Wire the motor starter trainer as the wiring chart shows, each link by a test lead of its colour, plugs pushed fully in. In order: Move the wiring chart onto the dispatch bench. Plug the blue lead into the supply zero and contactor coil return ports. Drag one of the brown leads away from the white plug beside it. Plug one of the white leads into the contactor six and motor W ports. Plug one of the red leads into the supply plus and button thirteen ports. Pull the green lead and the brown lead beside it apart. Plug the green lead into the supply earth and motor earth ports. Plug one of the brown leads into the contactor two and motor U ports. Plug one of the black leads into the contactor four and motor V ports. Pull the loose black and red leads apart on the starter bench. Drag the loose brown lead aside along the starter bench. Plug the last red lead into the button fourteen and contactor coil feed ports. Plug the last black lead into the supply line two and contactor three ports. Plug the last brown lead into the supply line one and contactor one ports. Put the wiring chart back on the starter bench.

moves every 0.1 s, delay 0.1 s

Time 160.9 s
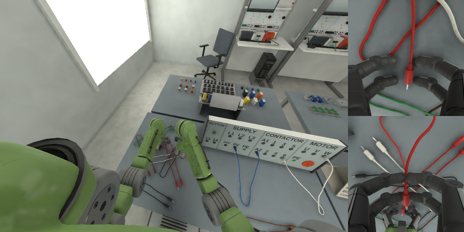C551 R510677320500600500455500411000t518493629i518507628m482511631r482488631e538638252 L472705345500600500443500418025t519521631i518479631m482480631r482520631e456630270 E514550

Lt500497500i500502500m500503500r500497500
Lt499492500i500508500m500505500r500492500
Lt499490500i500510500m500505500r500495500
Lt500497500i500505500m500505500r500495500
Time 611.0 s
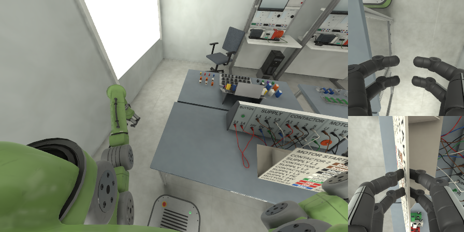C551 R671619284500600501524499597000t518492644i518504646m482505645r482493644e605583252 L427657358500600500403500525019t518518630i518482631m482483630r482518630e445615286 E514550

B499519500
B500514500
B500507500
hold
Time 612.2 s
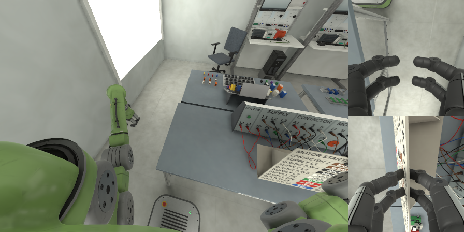C551 R670620284500600501521499598000t518492644i518504646m482505645r482493644e604583253 L427657358500600500403500525019t518518630i518482631m482483630r482518630e444615286 E514550

R496522499
R498525499
R499524500e498517500
R499521503e497511501
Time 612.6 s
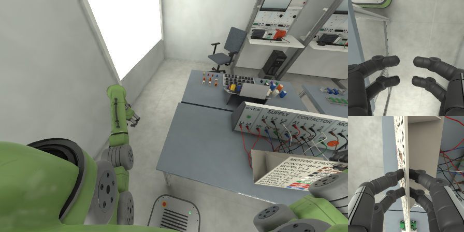C551 R668630284500600500514500599000t518492644i518504646m482505645r482493645e602591252 L427656358500600500403500525019t518518630i518482631m482483630r482518630e444615286 E514550

R499519507
R500512514
R501506520
R502503524
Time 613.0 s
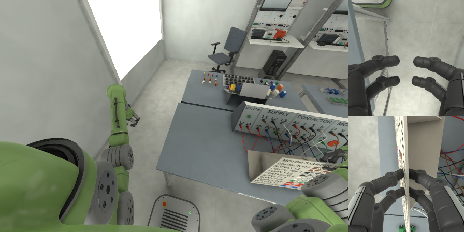C551 R668638287500600500514500599000t518492644i518504646m482505645r482493645e602595254 L427656358500600500403500525019t518518630i518482631m482483630r482518630e444615286 E514550

R502504524
R502505523
R502506523
R502509522
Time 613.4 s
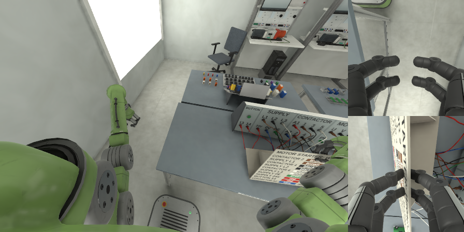C551 R670640298500600499514501599000t519492644i518504646m482505645r482493645e605595260 L427656358500600500403500525019t518518630i518482631m482483630r482518630e444615286 E514550

R502510522
R502512522
R502513521
R501510512
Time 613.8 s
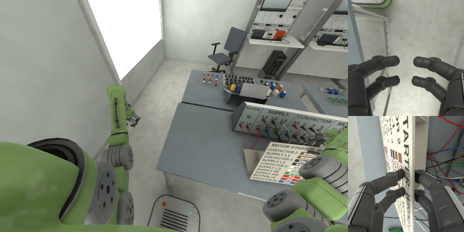C551 R672643308500600498514501599000t518493644i518505646m482506646r482492645e608594266 L427656358500600500403500525019t518518630i518482631m482483630r482518630e444615286 E514550

hold
Rt500519489i500458462
hold
R500506498
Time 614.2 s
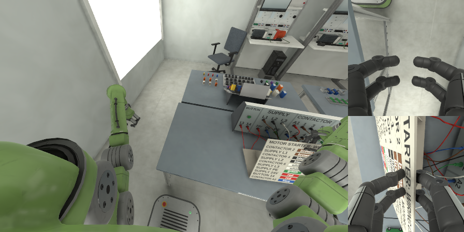C551 R672644311501600498514501599000t518493644i518505646m482506646r482492645e609593269 L427657358500600500403500525019t518518630i518482631m482483630r482518630e444615286 E514550

R499505499t500510495i500475484m500476485r500517493
R497501499500500500500t500500501i500499500m500499500r500501500
R497499498t500499500i500501500m500501500r500499500
Rt500498500i500501499m500501499r500498500
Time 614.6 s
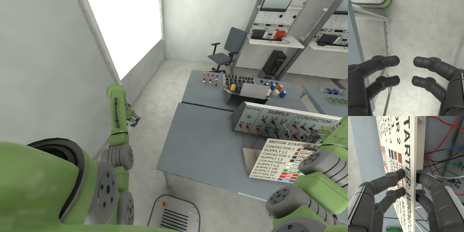C551 R672644312501600498514501599000t518493644i518506647m482507647r482493645e609593269 L427656358500600500403500525019t518518630i518482631m482483630r482518630e444615286 E514550

R499500497t500498500i500500499m500500499r500497500
Rt500497500i500501499m500501499r500497500
R499494498t500489501i500513500m500512500r500490501
R499483499t500480502i500518500m500517500r500484501
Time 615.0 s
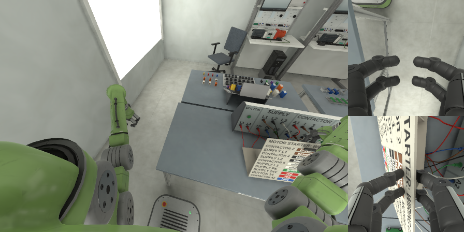C551 R671644311501600499514501599003t518490644i518508646m482509646r482489645e608594268 L427656358500600500403500525019t518518630i518482631m482483630r482518630e444615286 E514550

R499473499t500480502i500520501m500519501r500482502
R498468497501499501500t500489501i500513500r500488501
R497470486t500498500m500507500
R496475469t500501500r500497500e494488482 Le500501501
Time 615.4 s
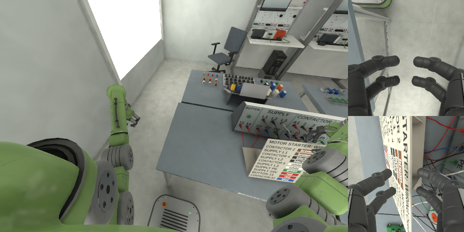C551 R671635311501600499514501599044t518468646i518528647m482528647r482472647e608588268 L427656358500600500403500525019t518518630i518482631m482483630r482518630e444615286 E514550

R493484453
R493490442
R493496451
R496498474
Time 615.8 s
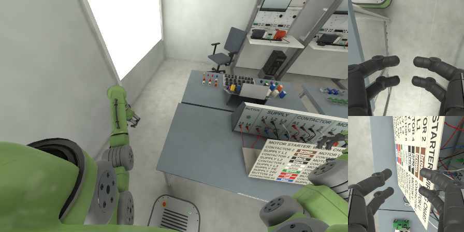C551 R669629294501600500514499599046t518469646i518531646m482531646r482469647e604588258 L427658358500600500403500525019t518518630i518482631m482483630r482518630e444616286 E514550

R498500493499500501500
hold
hold
hold
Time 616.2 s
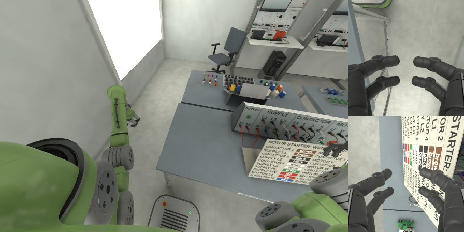C551 R669628288500600500514500599046t518469646i518531646m482531646r482469647e603588255 L427657359500600500403500525019t518518630i518482631m482483630r482518630e444616287 E514550

hold
R499499496
hold
hold
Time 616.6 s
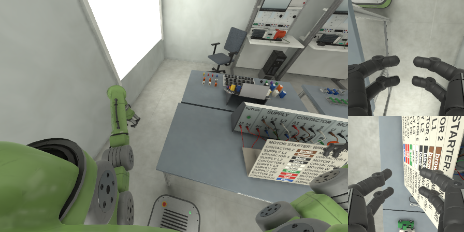C551 R669628288500600500514500599046t518469646i518531646m482531646r482469647e603588254 L427657358500600500403500525019t518518630i518482631m482483630r482518630e444616286 E514550

hold
E498499
E482495
E452488
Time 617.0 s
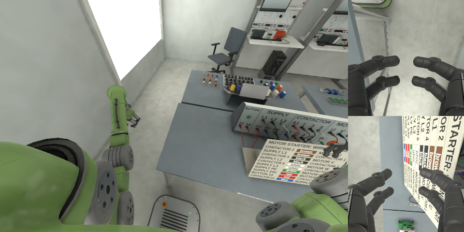C551 R669628288500600500514500599046t518469646i518531646m482531646r482469647e603588255 L427657358500600500403500525019t518518630i518482631m482483630r482518630e444616286 E514550

E418480
E391473
E380470
E388472
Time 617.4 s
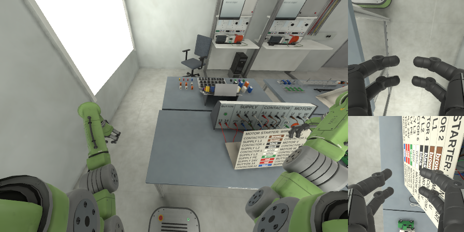C547 R646630331500600500487500599046t518469646i518531646m482531646r482469647e592590281 L395659334500600500400500498019t518518630i518482631m482483630r482518630e430617269 E499546

E415479
hold
R499499498
hold
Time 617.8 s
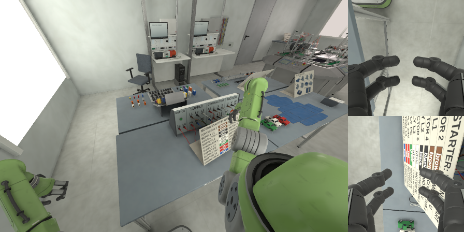C541 R594632381500600500449500586046t518469646i518531646m482531646r482469647e563592313 L361661285500600500409500459019t518518630i518482631m482483630r482518630e419620239 E476541

hold
hold
hold
hold
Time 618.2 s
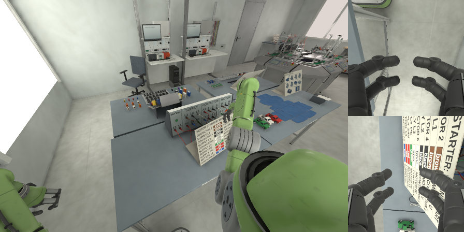C541 R590632383500600500447500585046t518469646i518531646m482531646r482469647e561592315 L360661281500600500410500457019t518518630i518482631m482483630r482518630e419620237 E474540

hold
hold
hold
hold
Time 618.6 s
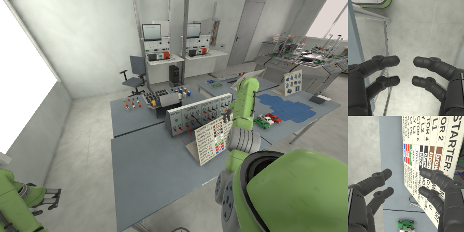C541 R590632383500600500447500585046t518469646i518531646m482531646r482469647e561592315 L360661281500600500410500457019t518518630i518482631m482483630r482518630e419620236 E474540

hold
hold
hold
hold
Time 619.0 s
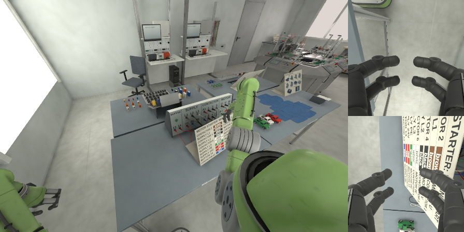C541 R590632383500600500447500585046t518469646i518531646m482531646r482469647e561592315 L360661281500600500410500457019t518518630i518482631m482483630r482518630e419620236 E474540

done
